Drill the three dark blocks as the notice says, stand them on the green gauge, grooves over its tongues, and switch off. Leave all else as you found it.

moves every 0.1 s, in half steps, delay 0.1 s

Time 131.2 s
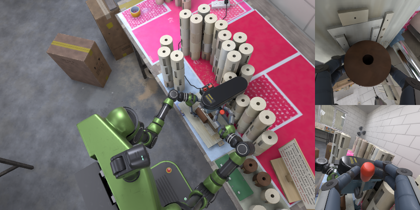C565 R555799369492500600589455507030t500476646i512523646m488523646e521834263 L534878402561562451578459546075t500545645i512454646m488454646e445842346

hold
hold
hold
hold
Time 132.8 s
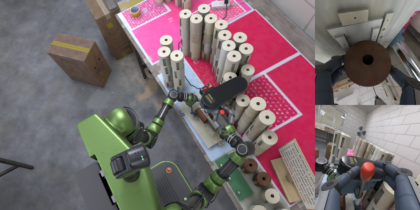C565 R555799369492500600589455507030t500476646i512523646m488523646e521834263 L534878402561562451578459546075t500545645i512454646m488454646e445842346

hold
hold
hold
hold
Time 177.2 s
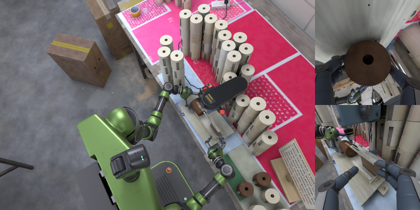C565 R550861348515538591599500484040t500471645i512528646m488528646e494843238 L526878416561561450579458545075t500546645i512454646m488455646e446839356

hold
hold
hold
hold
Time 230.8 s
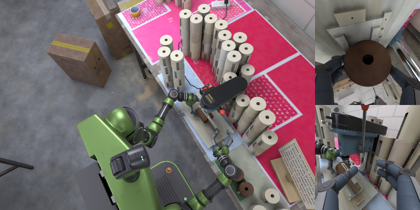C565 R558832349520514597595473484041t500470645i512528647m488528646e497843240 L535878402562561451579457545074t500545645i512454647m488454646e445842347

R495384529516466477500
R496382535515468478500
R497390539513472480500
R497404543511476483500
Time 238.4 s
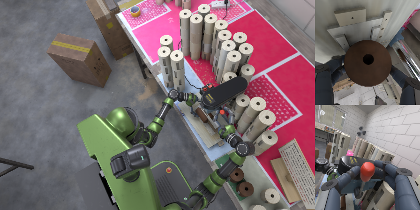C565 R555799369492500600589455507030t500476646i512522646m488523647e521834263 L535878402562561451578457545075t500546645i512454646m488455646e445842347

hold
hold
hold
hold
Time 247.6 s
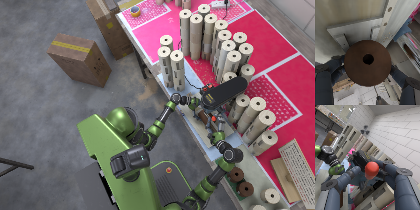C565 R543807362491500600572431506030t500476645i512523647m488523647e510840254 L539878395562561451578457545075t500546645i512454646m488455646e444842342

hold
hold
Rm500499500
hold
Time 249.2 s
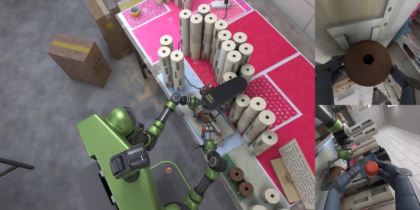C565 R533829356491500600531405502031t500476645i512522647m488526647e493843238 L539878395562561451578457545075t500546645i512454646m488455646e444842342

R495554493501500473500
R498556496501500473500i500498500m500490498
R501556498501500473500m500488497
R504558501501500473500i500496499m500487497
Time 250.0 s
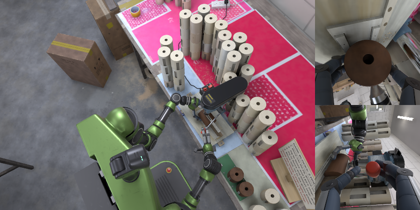C565 R533846356491500600498400499033t500476645i512523647m488529647e488843231 L539878395562561451578457545075t500546645i512454646m488455646e444842343

R503516500499500494500m500481495
Rm500479495
Rm500477494
Ri500496499m500476494
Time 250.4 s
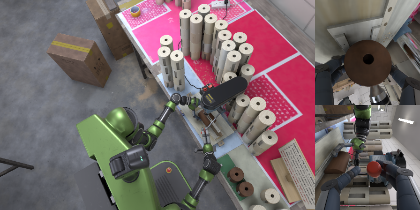C565 R533848356491499600492400498034t500476645i512524647m488531647e488843231 L539878395562561451578457545075t500546645i512454646m488455646e444842343

Rm500474493
Rm500473493
Ri500495499m500472492
Rm500471492
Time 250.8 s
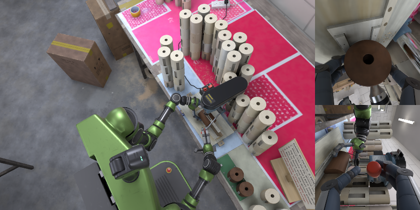C565 R533847356491499600492400498034t500476645i512524647m488530647e488843231 L539878395562561451578457545075t500546645i512454646m488455646e444842343

R498502496498500509500m500470491
R497490495498500516500m500469491
R493472492495500526500m500469490
R492452491494500533500i500498500m500471490
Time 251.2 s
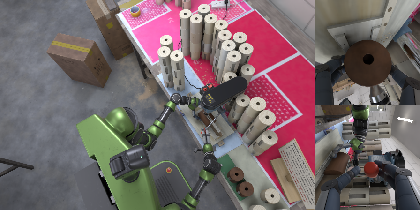C565 R533846356491499600497400499030t500476645i512520646m488524647e488843231 L539878395562561451578457545075t500546645i512454646m488455646e444842343

R492436491495500539500i500502501m500475490
R495424493497500543500i500503501m500483492
R501418496497500546500t500502500m500489494
R507416501496500548500i500502500m500493496
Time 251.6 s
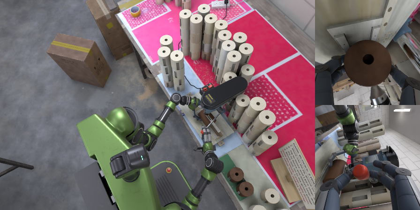C565 R532835356491500600519402502025t500473646i512521647m488509643e490843234 L539878395562561451578457545075t500546645i512454646m488455646e444842343

R515416504496500548500t500504500m500496497
R521418509497500546500m500499499
R527422511498500544500m500502500
R532426515497500543500t500503499m500503500
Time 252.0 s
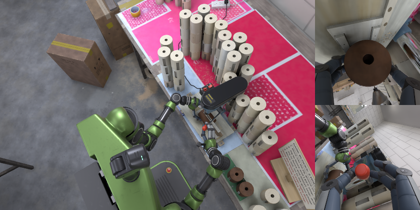C565 R534823357492500600543410504024t500475646i512523647m488510643e496843241 L539878395562561451578457545075t500546645i512454646m488455646e444842342

R538430520497500543500m500505501
R543434523495498545500t500500499m500505501
R549440526497498546500t500499500m500505502 L496500502
R552444528498500544500t500498500m500505501 L488498516
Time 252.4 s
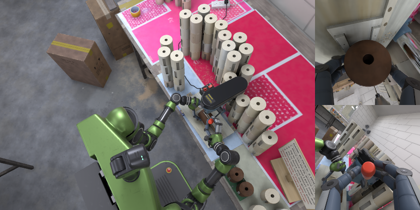C565 R542809361491500600567426506026t500478645i512523647m488518645e506841251 L539878395562561451578457545075t500546645i512454646m488455646e444842342

R553452526498500542500t500494500i500505500m500509501 L477496535502500501500
R552460528497500539500m500509501 L466494552503500502500
R544470525497500533500i500505500 L462494564505500504500
R536478518497500526500m500503501 L460492567
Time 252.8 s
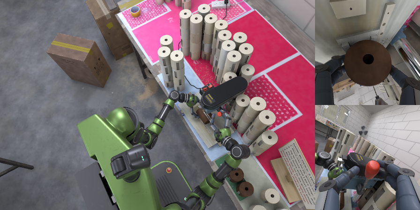C565 R551801366491500600584446508038t500472645i512528647m488527646e516837260 L535878402561562451579457544075t500546645i512454646m488455646e445842345

R525484497499500517500 L458492569505500504500
R515490468 L457492568506498502500
R513494439501506506500i500499500 L457492558506492502500
R516496421501512506500 L458492543503484502500
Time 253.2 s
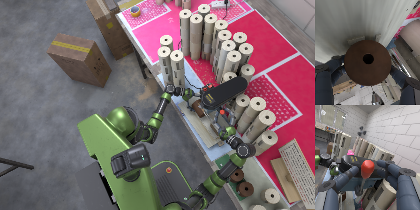C565 R556799365491500600589455508040t500471645i512529647m488528647e521835262 L528878414560565453579458544075t500546645i512454646m488455646e446841352

R526496416498520509500 L462494529503480502500
R534494418499528514500 L468494518502480501500
R542494424496536518500 L472484506503486500500
R545494426497540520500 L471468495504494501500
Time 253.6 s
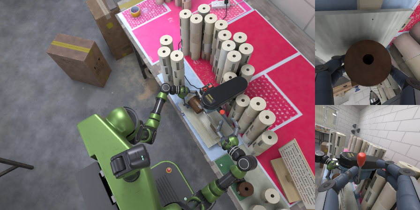C565 R561798351504501600592460497040t500471645i512528647m488528647e517838254 L521877420564566461575458552075t500546645i512454646m488455646e444841351

R547492427497542520500 L464452484511506499500
R547492427497542520500 L456446478519516495500
R547492427497544520500 L451444474528524494500
R547492427497544520500 L450446473532528492500
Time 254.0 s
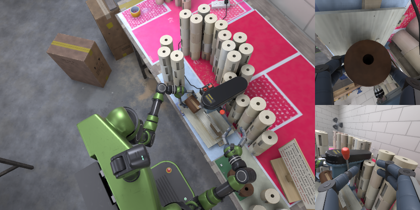C565 R570797339528506596592471475040t500471645i512528647m488528647e511841247 L515870418564568464576453545075t500546645i512454646m488455646e442842347

R548492429497544520500 L453448466535528492500
R548492429497542520500 L462450458535530492500
R548492429497542520500 L472452445535530492500
R548492429497542520500 L485452432535530492500
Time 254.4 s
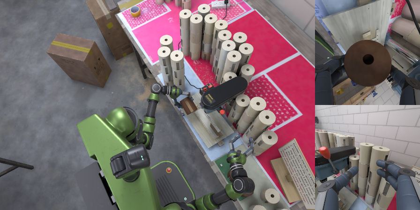C565 R579797327551513585586482452040t500471645i512528647m488528647e506842243 L508861412561573469579442521075t500546645i512454646m488455646e440843343

R548490429497544520500 L496454421535530492500
R547492430497544520500 L505456410535530492500
R548490429497544520500 L513460403535530492500
R550492430497542520500 L515462400533530490500
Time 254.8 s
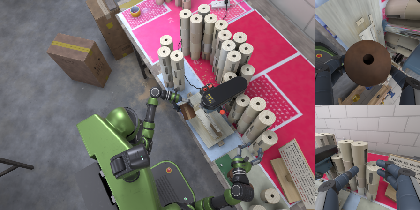C565 R588795314569522569572491431040t500471645i512528647m488528647e505842241 L507854398559576474578437493075t500546645i512454646m488455646e438843335

R550490430497542520500 L518464400534530489500
R549490432497542520500 L522468400534528489500
R548490433498542519500 L528474403535528492500
R544492438496540518500 L535480403535530492500
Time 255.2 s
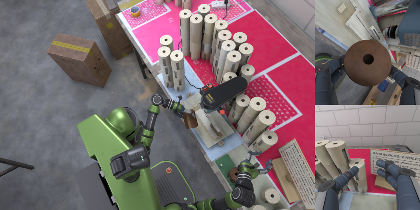C565 R597794302580533550554497416040t500471645i512528647m488528647e509841241 L511848381560578480571437467075t500546645i512454646m488455646e434843324

R539492447498534516500 L543486404535530492500
R531494458497526513500 L549492406533530490500
R519496472498518509500 L557500408533530490500
L562508409533530490500
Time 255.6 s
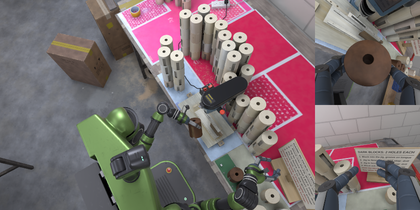C565 R604793293585541533537500407040t500471645i512528647m488528647e514840243 L519846365560579487560444442075t500546645i512454646m488455646e427842317

L571514410535528492500
L576520410536528490500
L581524411536530490500
R498498499 L585528412534530489500
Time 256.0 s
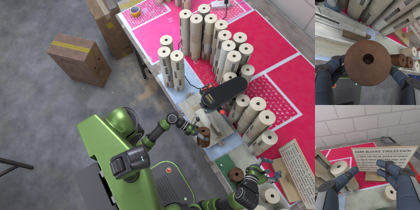C565 R605794292585542531534500406040t500471645i512528647m488528647e515840243 L530849351562578492547455424075t500546645i512454646m488455646e421841320

L586530413533530490500
L586530413535530492500
L584532413535528492500
L581536413535528492500
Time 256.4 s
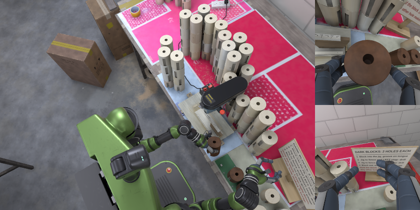C565 R605794292585542531534500406040t500471645i512528647m488528647e516840243 L545854336565576497530471409075t500546645i512454646m488455646e425842328

L576538417533528490500
L571536423532528492500
L558530436526524493500
L547524450522518495500
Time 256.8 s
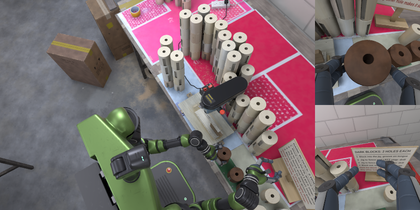C565 R605793292585542531534500406040t500471645i512528647m488528647e515840243 L560862320569573502511492401075t500546645i512454646m488455646e434843331

L530516468514512496500
hold
hold
hold
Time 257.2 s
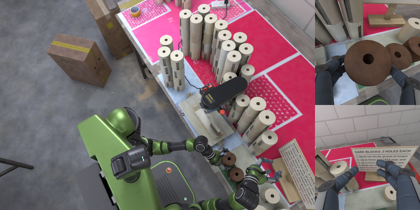C565 R605794291585542531534500406040t500471645i512528647m488528647e515840243 L565865315571571503504499400075t500546645i512454646m488455646e440843332

hold
hold
R497498500
R498498503 L496498502
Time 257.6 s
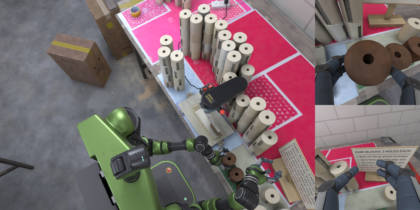C565 R605794292585542531534500406040t500471645i512528647m488528647e515840243 L565865315571571503504499400075t500546645i512454646m488455646e440843332

hold
R496498502
hold
hold
